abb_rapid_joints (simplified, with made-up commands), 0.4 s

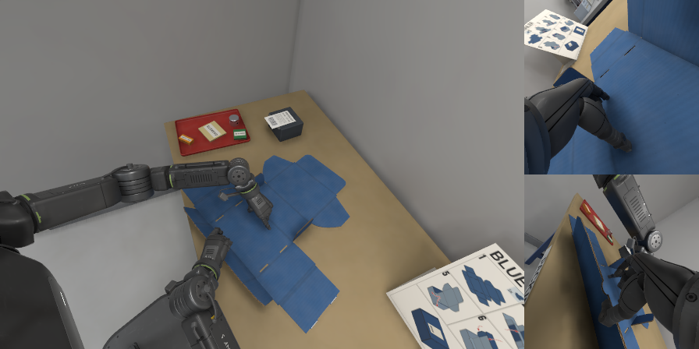R joints 38 37 -67 133 12 -66 35, 424 -7 899, 36 8 -93, 64 70 31, 30, tips 11 10 90, 13 70 92, 5 36 63, -8 34 56, -18 33 50. L joints 58 14 -59 58 82 -67 -55, 585 11 831, 1 0 -100, -9 100 0, 56, tips 10 8 104, 10 -84 105, 5 -37 58, -8 -34 51, -18 -33 46. Torso joints 709. Base. Camera 351 -241 1571, 40 42 -81, 75 -66 2
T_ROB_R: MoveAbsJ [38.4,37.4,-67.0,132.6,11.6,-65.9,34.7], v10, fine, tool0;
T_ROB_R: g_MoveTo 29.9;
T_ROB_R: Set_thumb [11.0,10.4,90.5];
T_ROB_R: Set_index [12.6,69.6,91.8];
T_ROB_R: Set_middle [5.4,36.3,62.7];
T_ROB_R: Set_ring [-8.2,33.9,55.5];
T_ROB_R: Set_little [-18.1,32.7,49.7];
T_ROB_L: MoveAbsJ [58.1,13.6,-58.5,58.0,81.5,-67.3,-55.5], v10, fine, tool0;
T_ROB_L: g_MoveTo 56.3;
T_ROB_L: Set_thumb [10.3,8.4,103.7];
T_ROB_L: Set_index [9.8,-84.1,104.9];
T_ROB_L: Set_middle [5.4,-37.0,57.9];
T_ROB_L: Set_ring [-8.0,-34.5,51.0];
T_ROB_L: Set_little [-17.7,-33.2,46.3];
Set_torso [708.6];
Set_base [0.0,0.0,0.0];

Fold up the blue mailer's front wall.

T_ROB_R: MoveAbsJ [49.6,36.7,-67.5,118.8,31.2,-54.2,19.0], v150, fine, tool0;
T_ROB_R: g_MoveTo 31.1;
T_ROB_R: Set_thumb [12.4,9.1,90.6];
T_ROB_R: Set_index [12.5,69.7,91.8];
T_ROB_R: Set_middle [5.5,36.3,62.8];
T_ROB_R: Set_ring [-8.3,34.1,55.5];
T_ROB_R: Set_little [-18.0,32.7,49.6];
T_ROB_L: MoveAbsJ [57.6,13.1,-58.7,56.2,81.8,-67.0,-56.9], v20, fine, tool0;
T_ROB_L: g_MoveTo 40.9;
T_ROB_L: Set_thumb [12.7,5.3,104.7];
T_ROB_L: Set_index [12.8,-83.7,105.4];
T_ROB_L: Set_middle [5.4,-37.0,59.2];
T_ROB_L: Set_ring [-8.0,-34.5,52.9];
T_ROB_L: Set_little [-17.8,-33.2,47.7];
Set_torso [707.8];
Set_base [-0.1,-0.1,0.0];
